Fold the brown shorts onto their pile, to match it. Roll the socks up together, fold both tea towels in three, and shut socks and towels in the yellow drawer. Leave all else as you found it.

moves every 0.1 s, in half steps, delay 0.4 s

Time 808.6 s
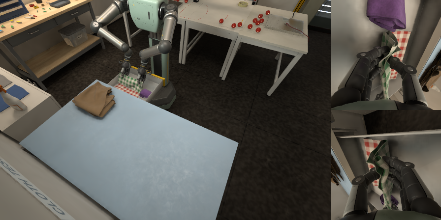C552 R395764560472582449540558571001t500487645i523499645m500506648r477500645e350661599 L438764537471581449461441429001t500508646i523499646m500490649r477500645e498660522

R510520518504500498500 L510520518504500498500
R509522517505500496500 L509522517505500496500
R507522516508500495500 L507524516508500495500
R506524513509500496500e498504503 L505524515509500496500e503508502
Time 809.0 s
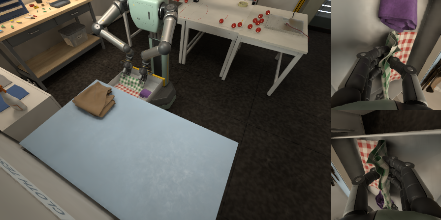C552 R398769565473583451540556572001t500487645i523499645m500506648r477500645e352665600 L440769541472582451461443428001t500508646i523499646m500490649r477500645e497663523

R505524510511500493500e492510514 L506524513511500493500e517514503
R505522510514500492500e489506514 L505522510514500492500e518514501
R505518508514498492500 L503518507514500492500e508502498
R502512504511498493500 L501510503513500494500
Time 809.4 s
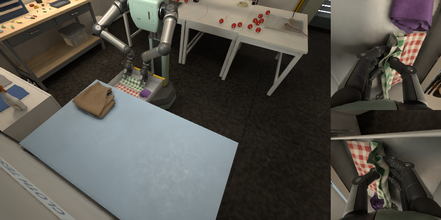C552 R399774567475586455541552575001t500487645i523499645m500506648r477500645e352667600 L441774544475585455459448425001t500508646i523499646m500490649r477500645e497666524

R501504503508500495500 L502504501
hold
L502500501
hold
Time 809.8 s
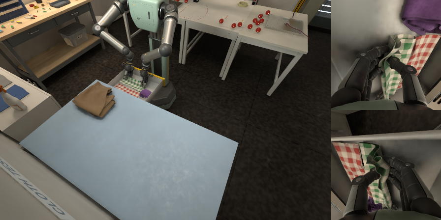C552 R400778569480591463543542580001t500488645i523499645m500506648r477500645e350667602 L442778546479591464456458420001t500508646i523499646m500490649r477500645e499667524

L501500503501500498500t500488494
R502500504503500499500t500503498i500507501m500499498r500505501 L504500505505500496500t500496496i500495500m500505497r500495500
R504502505507500497500t500490500i500521502m500514500r500520502 L507502509511500493500t500512499i500483501m500491498r500480502
R504500505514500492500t500481500i500526502m500517499r500526501 L507500509518500490500t500523500i500478501m500482498r500474501
R504498505521500489500t500480501i500520501m500522500r500520501 L503498507519500488500t500525500i500476501m500481499r500480501
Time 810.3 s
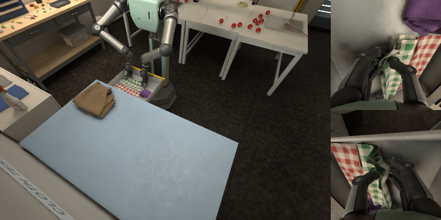C552 R400778569481592465544540580001t500488645i523499645m500506648r477500645e350667602 L442778546481592465456460420001t500508646i523499646m500489649r477500645e499667524

R503498507521500489500i500516500m500517500r500516500 L503498507518500490500t500517500i500483500m500482499r500484500
R504500509517500491500t500493500i500512500m500512500r500513500 L502500508517500491500i500489500m500485500r500488500
R505502508514500492500i500510500m500509500r500512500 L505502508514500492500t500503500i500492500m500488500r500489500
R505502508513500494500t500499500i500508500m500507500r500509500 L505502508511500493500i500494500m500491500r500491500
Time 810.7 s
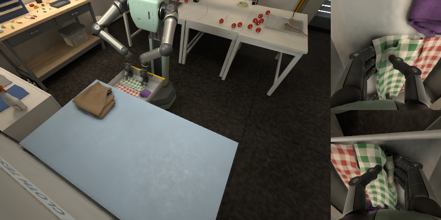C552 R401778570487596476546528584032t500472645i523522646m500522646r477522647e349666602 L443778547487596476454473416033t500527645i523477646m500476646r477478646e499666523

R505502510510500495500m500506500r500507500 L505502508510500495500i500495500
R505502510509500496500 L504502509508500495500i500498501m500497501
R504502509509500496500 L504502509508500495500i500501501m500500501
R505500508507500497500i500499501m500500501 L504500509507500497500m500502501r500499501
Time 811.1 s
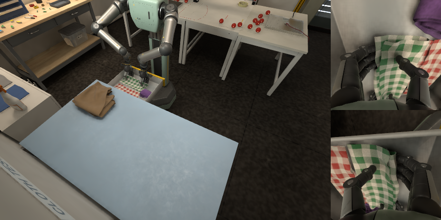C552 R402778571492599485547517586045t500468645i523532646m500531646r477531646e349665602 L444779548492599486453484413049t500532645i523469646m500465645r477469646e499665523

R505500508505500496500i500497501m500497501r500501501 L505500508504500498500m500503501r500502501
R507500509505500496500i500496500r500498501 L505500508504500498500m500504501r500504500
R504500509505500499500i500497500m500497500r500496501 L505500508504500498500i500501500m500504500r500504500
R505500508504500498500r500495500 L505500508504500498500m500504500
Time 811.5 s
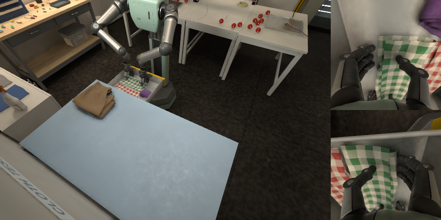C552 R403779573495600492548510587048t500468645i523534647m500534647r477535646e349665602 L445779550496600492452491413051t500532645i523469647m500464646r477465647e499665523

hold
R501500503500500500500r500497500
Rr500499500
hold
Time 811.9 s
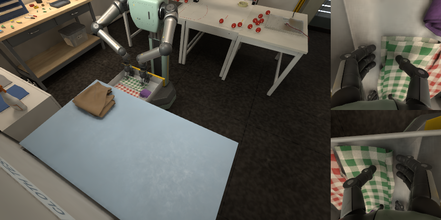C552 R404779575497600495548506588045t500468645i523531647m500531647r477532647e349665602 L446779551498600495452494412047t500532645i523469647m500468647r477469647e499665523

hold
Rr500501500
R500498500
hold
R500500500
R500500500
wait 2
R500486500 L499486502
R500474500 L500472500
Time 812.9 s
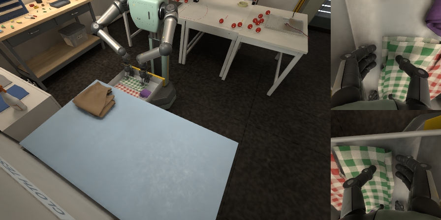C552 R403779575497600495548506588045t500468645i523530647m500531647r477531647e349665602 L446779552498600495452494412045t500532645i523470647m500470647r477470647e499665523

R501460503499500502500 L501458498
R501452503 L502450501499500502500
R499448502499500502500 L502450501
R499448502499500502500 L503450499497500501500e502466489
R498448503496500502500 L504454500493500503500
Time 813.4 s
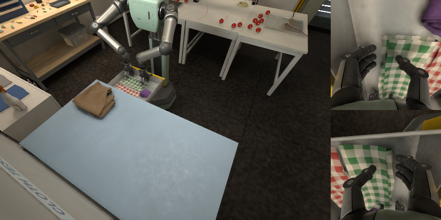C552 R403774574497600495548506588045t500468645i523530647m500531647r477531647e348662602 L446774551497600495452494412045t500532645i523470647m500470647r477470647e500662522

R496448507496500502500 L507454500492502505500
R495448509496500502500e488464500 L513456498492500505500
R494448510493500503500e487462502 L516458496491500504500
R490450513493500503500 L519460495490500505500
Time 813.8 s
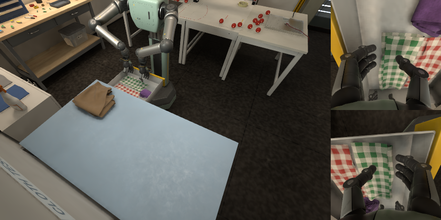C552 R403763575496600493548508587045t500468645i523530647m500531647r477531647e345656602 L446763551495600492452491413045t500532645i523470647m500470647r477470647e501655520

R487452513495500504500 L522460495490500505500
R486452515496500502500 L525462494490500505500
R486452515496500502500e489456507 L527466493491500504500
R489462514496500502500e496450500 L522474495493500503500
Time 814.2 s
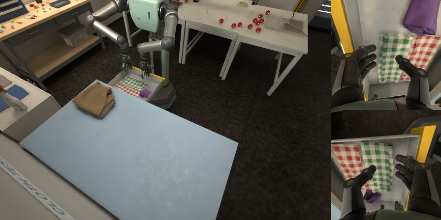C552 R401752576494599489548513587045t500468645i523530647m500531647r477531647e342648603 L449754550491599486452483414045t500532645i523470647m500470647r477470647e505650518

R493474512e498460499 L516482496495500501500
R496486507499500502500 L508490498
L502496501
hold
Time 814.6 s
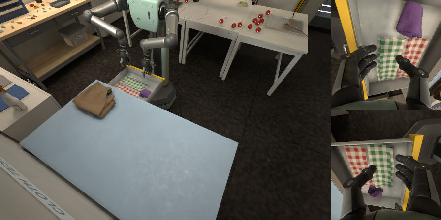C552 R398742579492599485547517587045t500468645i523530647m500531647r477531647e340639604 L454747548488597480453476415045t500532645i523470647m500470647r477470647e510646518

hold
hold
hold
R503498502
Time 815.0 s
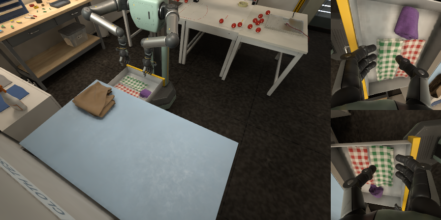C552 R397741580491598485547518586045t500468645i523530647m500531647r477531647e340636604 L455746548488597478453475415045t500532645i523470647m500470647r477470647e511645517

hold
hold
L501498503499500502500
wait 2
B496500500
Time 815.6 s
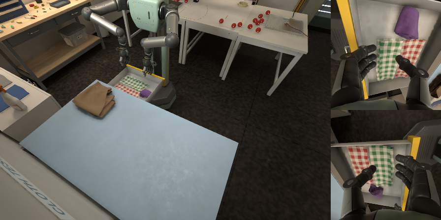C552 R397741580491598485547517586045t500468645i523530647m500531647r477531647e340636604 L455746548488597478453475415045t500532645i523470647m500470647r477470647e511645517

B484500500
B468500499
B455501499
B448501499
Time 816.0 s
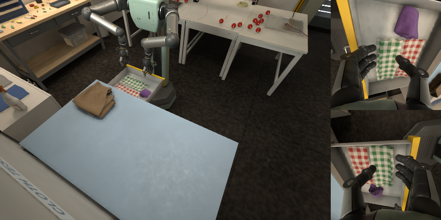C552 R398741580491598485547517587045t500468645i523530647m500531647r477531647e340636604 L455746548487597478453475415045t500532645i523470647m500470647r477470647e511645518

B447500499
B454500499
B466500499
B482500499
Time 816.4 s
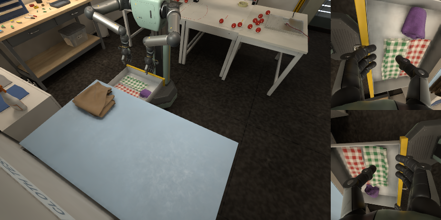C552 R404741593491598485547517586045t500468645i523530647m500531647r477531647e349636620 L462746561487597478453475416045t500532645i523470647m500470647r477470647e519645533

hold
hold
hold
hold
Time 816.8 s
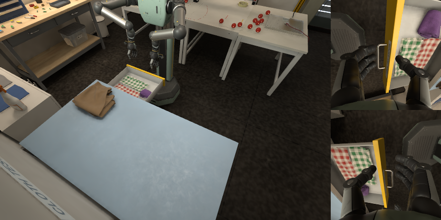C552 R413740610491598484548518586045t500468645i523530647m500531647r477531647e356637634 L471745578487597477453474416045t500532645i523470647m500470647r477470647e526645547

hold
hold
hold
hold
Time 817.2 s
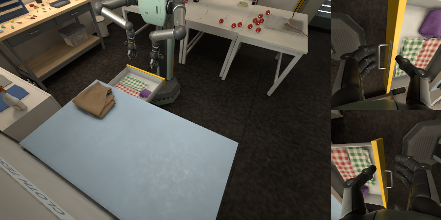C552 R413741609491599485548517586045t500468645i523530647m500531647r477531647e356636633 L470746576487597478453475416045t500532645i523470647m500470647r477470647e526645546

L509506501497500501500t500498500i500503500m500502500r500502500
L519512504496500502500t500495500i500506500m500505500r500505500
L526520504493500503500m500505500r500505500
L529526501492500505500t500495500i500506500m500505500r500505500
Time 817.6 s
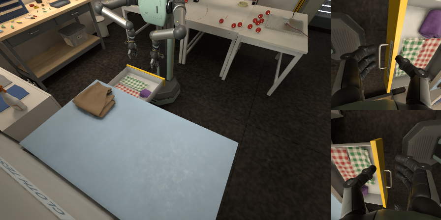C552 R413741609491598485548518586045t500468645i523530647m500531647r477531647e356636634 L471746577487597478453474416045t500532645i523470647m500470647r477470647e526645546

L528530500492498505500t500495500i500506500m500505500r500505500
L526532499491498504500t500495500i500506500m500505500r500505500
L522532499490500505500t500495500i500506500m500505500r500505500
L517532499491500507500t500495500i500506500m500505500r500505500
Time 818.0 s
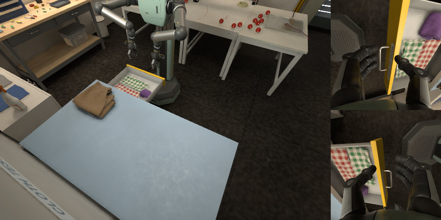C552 R413741609491598485548518586045t500468645i523530647m500531647r477531647e356636634 L475749577486596474453471417037t500529645i523475647m500474647r477474647e531649547

L513532498492500505500t500495500i500506500m500505500r500505500
L510534499492500505500t500495500i500506500m500505500r500505500e537524513
L507534497492500505500t500495500i500506500m500505500r500505500e546528516
L504534493492500505500t500495500i500505500m500505500r500505500e544524517
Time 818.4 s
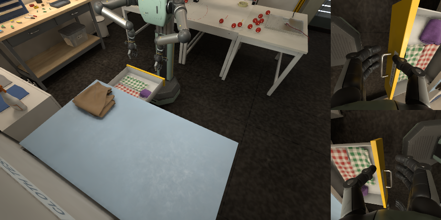C552 R413741609491598485548517586045t500468645i523530647m500531647r477531647e356636634 L480756577482593468455464418026t500523645i523481647m500479647r477479647e539655549

L502534492492500505500t500495500m500505500r500505500e529518513
L501536491492500505500t500495500m500505500r500505500e516514508
L496536488494502506500t500495500e501512505
L494534487494502506500t500497499i500502499m500502499r500502499e493512503
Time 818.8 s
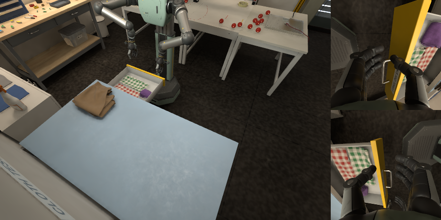C552 R413741609491598485548517586045t500468645i523530647m500531647r477531647e356636634 L481764575480591463456458420015t500518645i523488647m500485647r477485647e547661552

L493528491494500506500t500499500i500500499m500501500r500501500e489514503
L494518494495500504500t500499500e492512502
L498508496i500499500
R501498503
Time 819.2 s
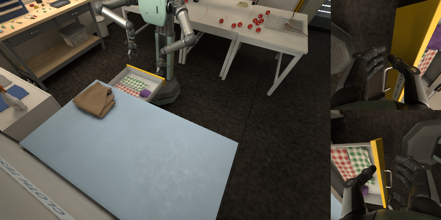C552 R413741609491598485548517586045t500468645i523530647m500531647r477531647e356636634 L482773572478588459457453423005t500513645i523491647m500490647r477490647e548665554

L499498502
hold
hold
hold
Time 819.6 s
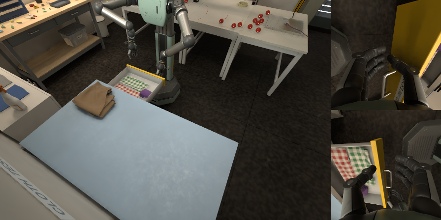C552 R413741609491598485548517586045t500468645i523530647m500531647r477531647e356636633 L481776571476587456458450424003t500512645i523491646m500491647r477490647e547666554

L498498499
L496498495497500501500e510508506
L493500491e514510508
L495500490e512508507
L496498488497500501500e510506506
L495498490e510508506
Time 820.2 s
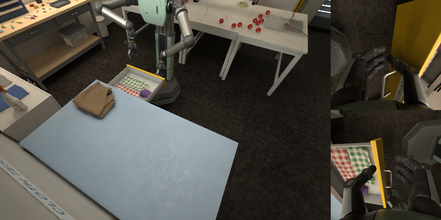C552 R413740609491598485548517586045t500468645i523530647m500531647r477531647e356636633 L480776570476586456458449424003t500511645i523491646m500491647r477491647e547667555

L492498486e510508506
L490500482499500502500e510506506
L488500481498500503500e505504503
L488498481
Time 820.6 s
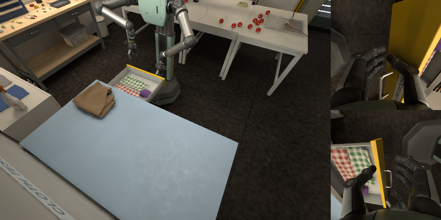C552 R413740609491598485548518586045t500468645i523530647m500531647r477531647e356636633 L479776568475586454459448425002t500510645i523491646m500491647r477491647e550668556

L489498479497500501500
L487498478497500501500t500501501
L487500476496500502500t500502501
L484498472496500502500
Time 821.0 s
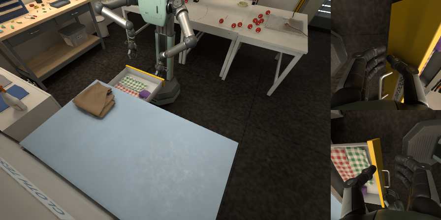C552 R413741609491598485548517586045t500468645i523530647m500531647r477531647e356637634 L477776564474585453459447426002t500510645i523491646m500491647r477491647e551669557

L484498469497500501500
L480498467496500502500
L478498466496500502500
L480498467496500502500
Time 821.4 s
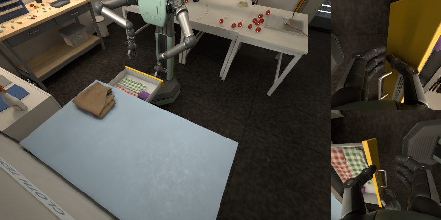C552 R413740609491598485548518586045t500468645i523530647m500531647r477531647e356636634 L474776559473583451460444427002t500511645i523491646m500491647r477491647e549669556

L480498467496500502500
L481498465496500502500
L479498464496500502500
L479498464496500502500t500502500
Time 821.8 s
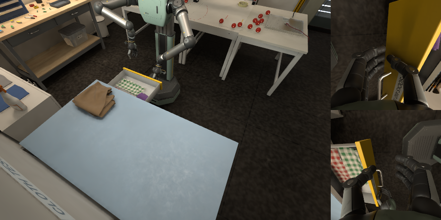C552 R413740609491598485548517586045t500468645i523530647m500531647r477531647e356636634 L470776552472581449461441429002t500511645i523491646m500491647r477491647e547669556

L480498467496500502500
L480498467495500501500
L480498467495500501500
L478498466496500502500t500504501
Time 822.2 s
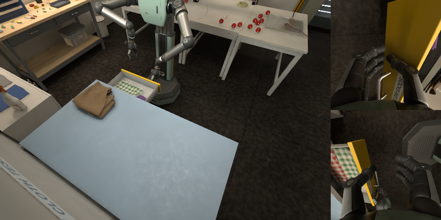C552 R413740609491598485548518586045t500468645i523530647m500531647r477531647e356636634 L466777545470579446462439431002t500510645i523491646m500491647r477491647e545669555

L480498467495500504500t500505502e479500497
L480498467495500504500e479498497
L480498467496500502500t500506502
L481498465496500502500
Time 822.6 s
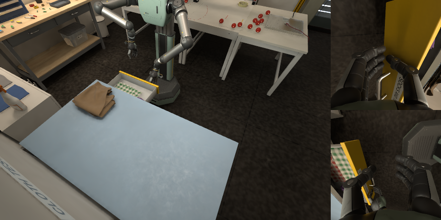C552 R413740609491598485548518586045t500468645i523530647m500531647r477531647e356636633 L462777538469577444463436433000t500509644i523491646m500491647r477491647e542670555

L480498467496500502500t500506503
L480498467495500501500t500506503
L480498467493500503500
L480498467t500506502
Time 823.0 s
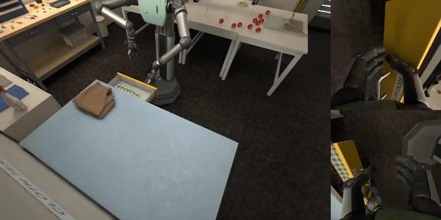C552 R413741609491598485548518586045t500468645i523530647m500531647r477531647e356636633 L458777529467574441464433435001t500510644i523491646m500491647r477491647e539669554

L481498465496500502500
L480498467495500504500
L482496468493500503500
L482496468495500501500
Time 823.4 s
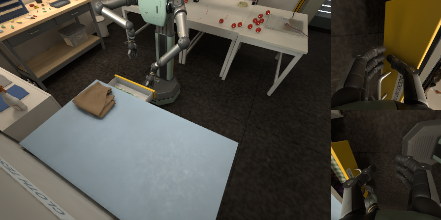C552 R413740609491598485548517586045t500468645i523530647m500531647r477531647e356636633 L454777523466572439465430437003t500511645i523491646m500491647r477491647e535670554

L480498467496500502500
L480498467496500502500t500504502
L482498468
L482498468
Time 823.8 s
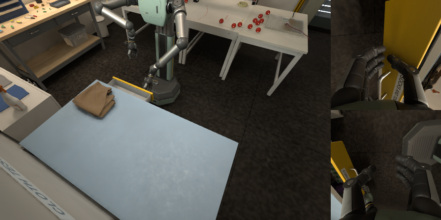C552 R413740609491598485548518586045t500468645i523530647m500531647r477531647e356636633 L450777515465569436466427440003t500511645i523491646m500491647r477491647e531671554

L482498468499498502500
L483498471t500504501
L485498475
L487498476
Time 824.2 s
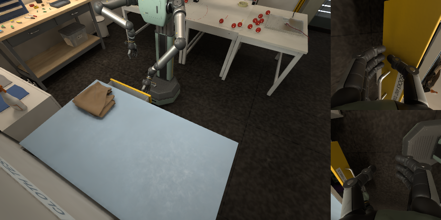C552 R413740609491598485548518586045t500468645i523530647m500531647r477531647e356636633 L446777507464567435467426441003t500511645i523491646m500491647r477491647e527672554

L486498477
L487498478
L490498482
L491498483
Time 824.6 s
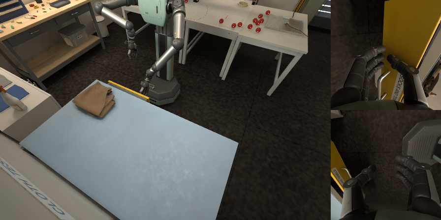C552 R413740609491598485548518586045t500468645i523530647m500531647r477531647e356636633 L442777501464567435468426441003t500511645i523491646m500491647r477491647e524673555

L492498486
L492498486
L493498489t500503501
L495498492
